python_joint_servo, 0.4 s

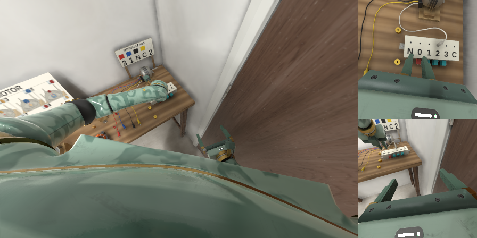R joints -37 -1 -10 119 56 -23 114, 311 -98 131, 84 42 -34, 49 -86 15, 110. L joints 41 31 -68 90 43 -101 -53, 499 235 92, 45 35 -82, 61 -79 0, 22. Torso joints 457. Base. Camera 92 12 673, 43 9 -90, 19 -98 0
right.servo_j([-0.644, -0.026, -0.177, 2.079, 0.970, -0.409, 1.998])
right.gripper.move(0.110)
left.servo_j([0.713, 0.536, -1.186, 1.570, 0.756, -1.766, -0.926])
left.gripper.move(0.022)
torso.move(0.457)
base.move(0.000, 0.000, 0.000)

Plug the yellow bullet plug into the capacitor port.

right.servo_j([-0.644, -0.028, -0.177, 2.080, 0.969, -0.410, 1.998])
left.servo_j([0.694, 0.686, -1.078, 1.668, 1.118, -1.744, -1.073])
